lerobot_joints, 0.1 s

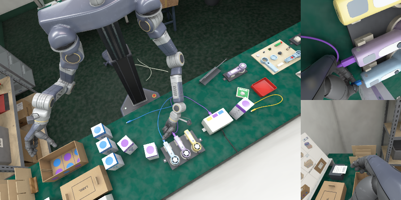R joints 94 38 -60 119 11 -84 90, 426 -519 392, 71 -2 -71, -3 -100 0, 93, tips 15 -7 124, 21 101 125, 3 100 125, -13 101 122, -27 98 106. L joints 35 29 -72 49 85 -36 94, 545 43 39, 43 -90 -12, -4 -14 99, 0, tips 16 -37 125, 17 -54 126, 5 -41 112, -10 -43 56, -22 -42 50. Torso joints 746. Base. Camera 766 -14 1111, -44 7 -90, 39 91 -12
{"right_j1.pos": 93.5, "right_j2.pos": 38.5, "right_j3.pos": -60.4, "right_j4.pos": 118.5, "right_j5.pos": 11.3, "right_j6.pos": -84.0, "right_j7.pos": 90.0, "right_grip.pos": 97, "right_thumb_x.pos": 15.1, "right_thumb_y.pos": -7.2, "right_thumb_z.pos": 124.1, "right_index_x.pos": 21.0, "right_index_y.pos": 100.7, "right_index_z.pos": 125.2, "right_middle_x.pos": 3.5, "right_middle_y.pos": 100.5, "right_middle_z.pos": 125.4, "right_ring_x.pos": -12.5, "right_ring_y.pos": 100.7, "right_ring_z.pos": 121.6, "right_little_x.pos": -27.3, "right_little_y.pos": 98.0, "right_little_z.pos": 105.6, "left_j1.pos": 34.8, "left_j2.pos": 28.8, "left_j3.pos": -72.2, "left_j4.pos": 48.5, "left_j5.pos": 85.1, "left_j6.pos": -35.9, "left_j7.pos": 94.2, "left_grip.pos": 0, "left_thumb_x.pos": 16.0, "left_thumb_y.pos": -36.7, "left_thumb_z.pos": 124.7, "left_index_x.pos": 17.2, "left_index_y.pos": -53.9, "left_index_z.pos": 126.0, "left_middle_x.pos": 4.9, "left_middle_y.pos": -40.9, "left_middle_z.pos": 111.8, "left_ring_x.pos": -9.8, "left_ring_y.pos": -42.6, "left_ring_z.pos": 56.1, "left_little_x.pos": -21.8, "left_little_y.pos": -41.8, "left_little_z.pos": 50.4, "t1.pos": 745.8, "forward.pos": 0.0, "left.pos": 0.0, "turn_left.pos": 0.0}

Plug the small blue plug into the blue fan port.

{"right_j1.pos": 93.3, "right_j2.pos": 38.6, "right_j3.pos": -60.4, "right_j4.pos": 118.3, "right_j5.pos": 11.2, "right_j6.pos": -83.9, "right_j7.pos": 90.2, "right_grip.pos": 97, "right_thumb_x.pos": 15.2, "right_thumb_y.pos": -7.4, "right_thumb_z.pos": 124.1, "right_index_x.pos": 20.9, "right_index_y.pos": 100.8, "right_index_z.pos": 125.2, "right_middle_x.pos": 3.5, "right_middle_y.pos": 100.8, "right_middle_z.pos": 125.4, "right_ring_x.pos": -12.5, "right_ring_y.pos": 100.7, "right_ring_z.pos": 121.6, "right_little_x.pos": -27.8, "right_little_y.pos": 100.7, "right_little_z.pos": 104.5, "left_j1.pos": 33.1, "left_j2.pos": 29.9, "left_j3.pos": -71.1, "left_j4.pos": 46.9, "left_j5.pos": 86.6, "left_j6.pos": -36.0, "left_j7.pos": 93.1, "left_grip.pos": 0, "left_thumb_x.pos": 20.6, "left_thumb_y.pos": -55.2, "left_thumb_z.pos": 117.8, "left_index_x.pos": 19.7, "left_index_y.pos": -36.0, "left_index_z.pos": 118.6, "left_middle_x.pos": 4.9, "left_middle_y.pos": -41.3, "left_middle_z.pos": 111.7, "left_ring_x.pos": -9.9, "left_ring_y.pos": -42.1, "left_ring_z.pos": 55.9, "left_little_x.pos": -21.1, "left_little_y.pos": -41.0, "left_little_z.pos": 50.8, "t1.pos": 745.9, "forward.pos": 0.0, "left.pos": 0.0, "turn_left.pos": 0.0}
